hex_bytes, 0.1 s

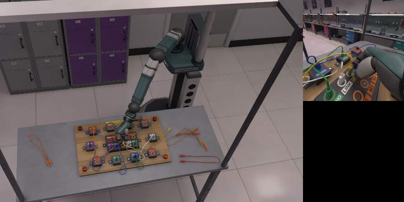R -5 1782 1109, 16 79 -59, -86 -18 -48, 0, tips 13 36 124, 17 58 125, 7 45 63. Base. Camera 1846, 8 77 63, 100 -10 0

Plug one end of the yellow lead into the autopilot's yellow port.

800800800800800800FFF7F67ED8097FE80E801800800800800800800
